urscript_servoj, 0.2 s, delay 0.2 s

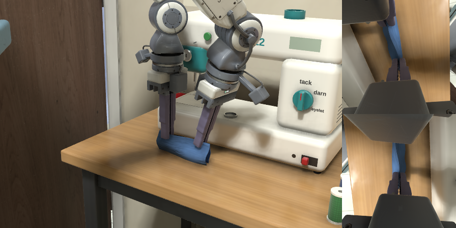R joints -30 72 60 23 52 -111, 727 157 811, -18 25 -95, 81 59 1, 3. L joints 5 51 114 -1 15 -57, 668 217 808, 0 0 -100, -81 -59 0, 3. Torso joints 744. Camera 515 -621 1148, 18 93 -33, 98 -19 1
servoj([-0.5203, 1.2608, 1.0404, 0.4017, 0.9099, -1.9451]) # right
rq_move(247) # right
servoj([0.0786, 0.8898, 1.9855, -0.0185, 0.2636, -0.9979]) # left
rq_move(247) # left
set_torso([0.744])

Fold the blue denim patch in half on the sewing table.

servoj([-0.4964, 1.1857, 1.3187, 0.4755, 0.7315, -2.0817]) # right
rq_move(254) # right
servoj([-0.0089, 0.9176, 2.0973, -0.0313, 0.1227, -0.8986]) # left
rq_move(253) # left
